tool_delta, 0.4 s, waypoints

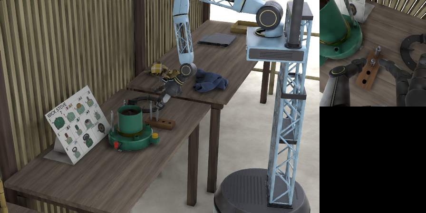R -11 1279 2693, -62 78 1, 2 0 100, 30, tips 0 -28 175, 30 125 157, 0 26 178, -30 122 159. Base. Camera 1420, 0 43 90, 100 0 0

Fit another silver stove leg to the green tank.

R496500507500500500499t500501500m500499500r500503497
